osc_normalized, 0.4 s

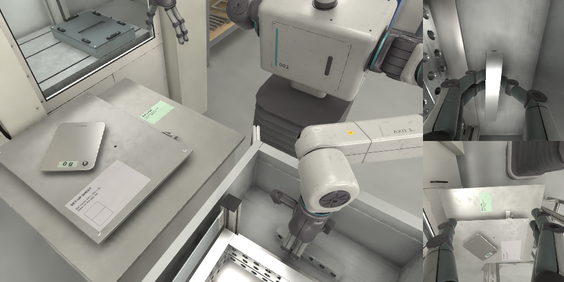R 334 -419 1053, 0 0 -100, 0 100 0, 126, tips 0 -75 146, 12 74 147, -12 74 147. L 665 231 906, -4 0 -100, -100 7 4, 17, tips 0 17 144, 12 -17 146, -12 -18 146. Camera 1008 244 1529, -56 -40 -73, -58 81 0

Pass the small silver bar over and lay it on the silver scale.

[0.023, 0.025, 0.022, 0.031, -0.002, -0.015, -0.75, 0.000, 0.072, 0.000, 0.000, -0.072, 0.000, 0.000, -0.072, 0.000, 0.010, -0.002, 0.148, 0.000, 0.000, 0.000, 0.96, 0.000, 0.000, 0.000, 0.000, 0.000, 0.000, 0.000, 0.000, 0.000]
